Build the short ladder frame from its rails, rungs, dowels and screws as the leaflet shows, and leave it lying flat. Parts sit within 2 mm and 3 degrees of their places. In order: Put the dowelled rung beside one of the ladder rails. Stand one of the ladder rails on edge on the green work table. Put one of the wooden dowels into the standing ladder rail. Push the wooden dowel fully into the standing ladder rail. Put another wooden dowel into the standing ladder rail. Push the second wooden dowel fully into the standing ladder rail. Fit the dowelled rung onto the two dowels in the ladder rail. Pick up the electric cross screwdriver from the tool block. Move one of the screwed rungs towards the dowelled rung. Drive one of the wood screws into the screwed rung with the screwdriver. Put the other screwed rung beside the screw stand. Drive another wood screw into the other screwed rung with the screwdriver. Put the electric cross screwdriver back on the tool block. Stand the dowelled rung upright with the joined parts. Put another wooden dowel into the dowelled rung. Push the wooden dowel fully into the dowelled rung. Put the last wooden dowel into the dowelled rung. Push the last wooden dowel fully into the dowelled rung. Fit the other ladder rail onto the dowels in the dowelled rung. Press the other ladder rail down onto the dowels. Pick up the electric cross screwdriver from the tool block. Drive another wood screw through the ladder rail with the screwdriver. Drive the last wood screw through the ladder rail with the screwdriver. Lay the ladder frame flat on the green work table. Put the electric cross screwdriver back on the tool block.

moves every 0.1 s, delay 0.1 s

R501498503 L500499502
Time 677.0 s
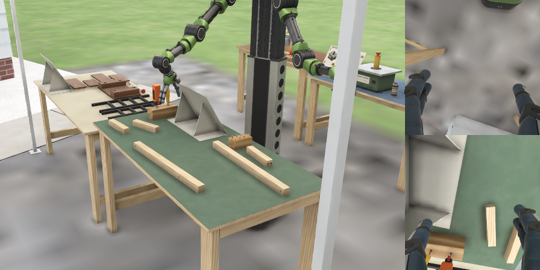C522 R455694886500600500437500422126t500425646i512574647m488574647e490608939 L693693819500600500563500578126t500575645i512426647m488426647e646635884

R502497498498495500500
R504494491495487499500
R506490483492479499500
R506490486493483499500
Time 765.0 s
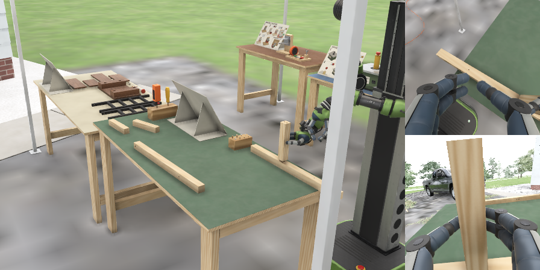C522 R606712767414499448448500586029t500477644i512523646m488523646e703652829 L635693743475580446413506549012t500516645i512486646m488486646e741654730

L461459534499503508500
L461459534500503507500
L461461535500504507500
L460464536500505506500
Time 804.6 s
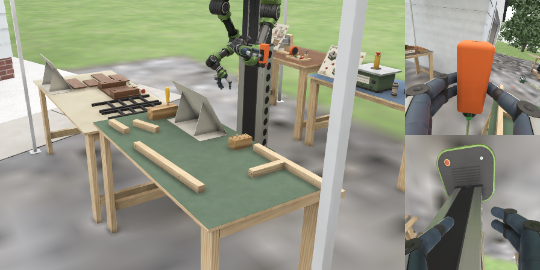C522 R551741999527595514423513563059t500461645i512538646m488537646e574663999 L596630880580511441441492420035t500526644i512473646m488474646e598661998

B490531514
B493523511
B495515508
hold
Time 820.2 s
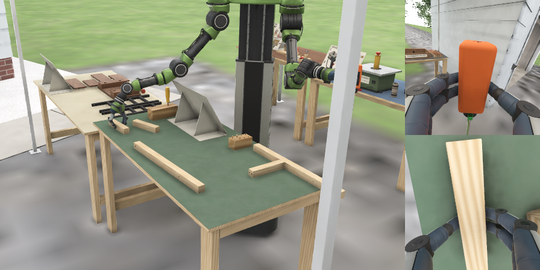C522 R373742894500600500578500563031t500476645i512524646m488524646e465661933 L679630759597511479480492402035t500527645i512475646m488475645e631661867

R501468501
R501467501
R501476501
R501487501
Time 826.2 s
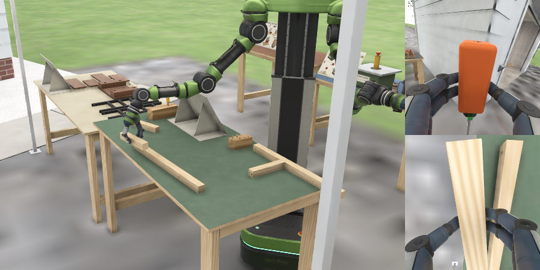C522 R419718779504600506569493572031t500476645i512524646m488524646e507654825 L721630657597510478479492403035t500527645i512475646m488475645e675661766

R557497458507486493500
R557496459507485493500
R558496460507485494500
R559496462507485494500
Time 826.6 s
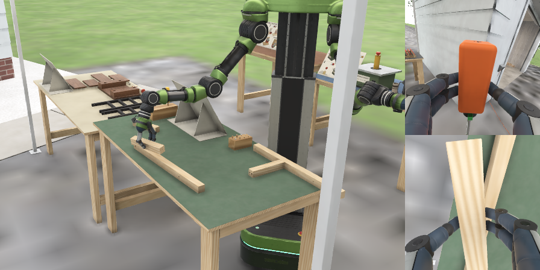C522 R439717764510598516554481582031t500476645i512524646m488524646e515658818 L722630657597511478479492403035t500527645i512475646m488475645e675661766

R560496462507486495500
R561496463506486496500
R561496463506486497500
R561497465505486497500 Lt500464483i500528490
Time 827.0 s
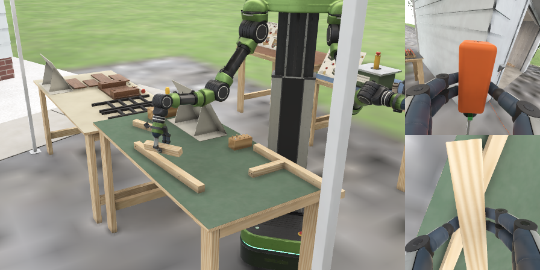C522 R460716752511596526539472588031t500476645i512524646m488524646e524661812 L722630657597511478479492403035t500527645i512475646m488475645e675661766

R561498465504486497500
R561498466503486498500
R562499467502486499500
R563500468502486499500
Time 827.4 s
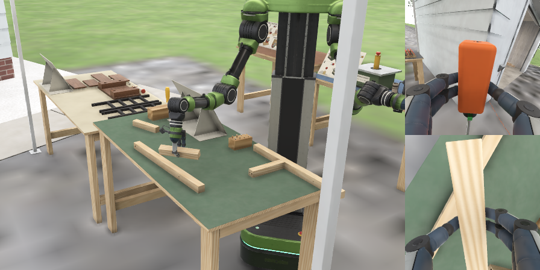C522 R481716740508594532523467592031t500476645i512524646m488524646e534664807 L722630657597511478479492403035t500527645i512475646m488475645e675661766

R563501469501486499500
R563503470500486499500
R564504471499486500500
R564505472499486500500t500509498i500490497m500490497
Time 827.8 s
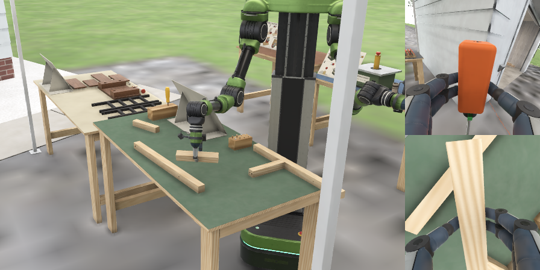C522 R506717728501594534505466594031t500476645i512524646m488524646e543666804 L722630657597511478479492403035t500527645i512475646m488475645e675661766

R564505473498487500500
R565507475497487499500
R565508477496487499500
R566509479495487499500
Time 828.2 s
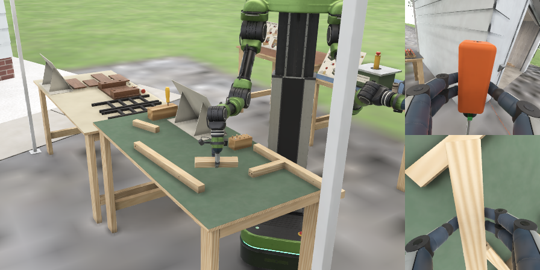C522 R525720720497595531491469595031t500475645i512523646m488523646e553667802 L722630657597511478479492403035t500527645i512475646m488475645e675661766

R566510480495487499500
R566511482494488499500
R566512485494488498500
R567512487493488498500
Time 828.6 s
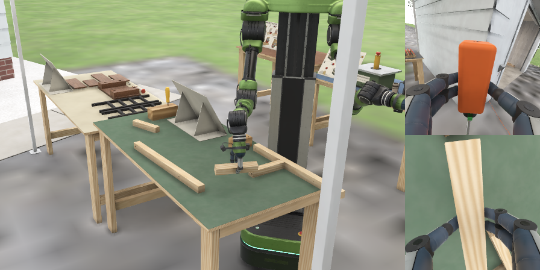C522 R548724713494597525477475594031t500475645i512523646m488523646e562669802 L722630657597511478479492403035t500527645i512475646m488475645e675661766

R567512489493488498500
R567512491492489497500
R567513494492489497500
R568513496492490496500
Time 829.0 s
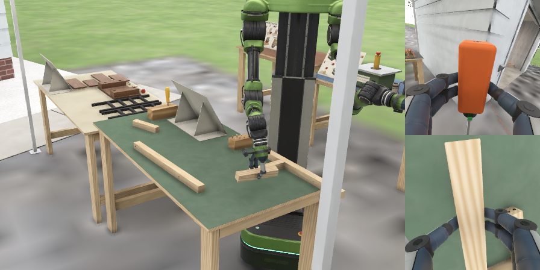C522 R572729710493599515463483591031t500475645i512523646m488523646e570671804 L722630657597511478479492403035t500527645i512475646m488475645e675661766

R567513498492490496500
R567514501492490496500
R562513503492491496500
R554511504493492496500
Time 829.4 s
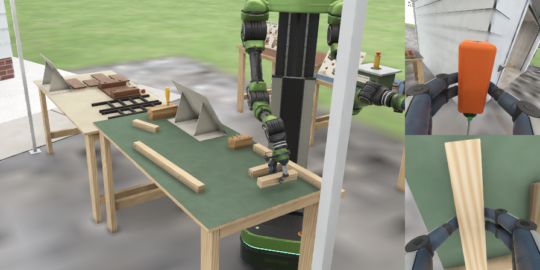C522 R596734709496600506452493587031t500475645i512523646m488523646e577672808 L722630657597511478479492403035t500527645i512475646m488475645e675661766

R540508504494494496500
R522504504
R508501503
hold
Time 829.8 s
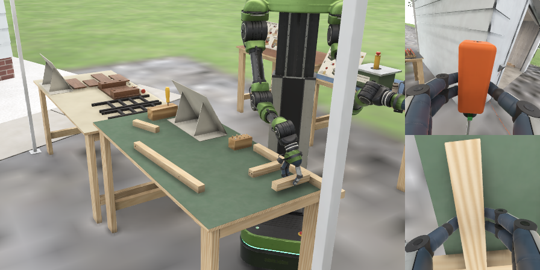C522 R606736710499600501447499585031t500475645i512523646m488523646e579673810 L722630657597511478479492403035t500527645i512475646m488475645e675661766

hold
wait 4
R498499501
hold
hold
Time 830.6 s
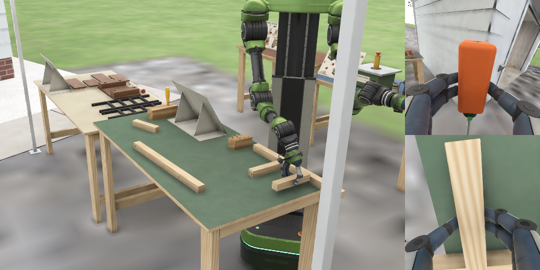C522 R606736710500600501447499585031t500475645i512523646m488523646e579673810 L722630657597511478479492403035t500527645i512475646m488475645e675661766

hold
R504502497499500500500t500511497i500492498m500492498
R508506492t500510497i500493498m500493498
R511509488498500500500t500509498
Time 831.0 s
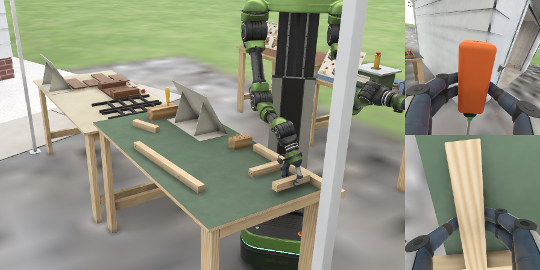C522 R607737709500600500447500585031t500475645i512523646m488523646e580672808 L722630657597511478479492403035t500527645i512475646m488475645e675661766

R510510489498501500500t500508498i500494499m500494499
R508508493
R505507499t500507498
R502504501499500500500
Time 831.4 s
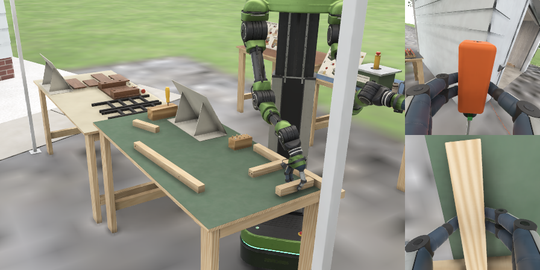C522 R610741705499600499448501585032t500475645i512524646m488524646e582670805 L722630657597511478479492403035t500527645i512475646m488475645e675661766

Ri500494498m500494498
hold
hold
R501498502
R503498503
